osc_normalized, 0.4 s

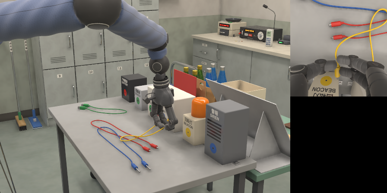R 749 -428 72, 11 1 -99, -4 100 1, 1, tips 0 -15 159, 15 4 160, -15 12 160. Camera 86 -1568 620, 43 85 -30, 89 -46 -2

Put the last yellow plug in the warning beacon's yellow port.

[0.150, -0.182, -0.153, 0.000, 0.000, -0.056, 1.00, 0.000, 0.014, -0.011, 0.000, -0.015, -0.011, 0.000, -0.013, -0.006]
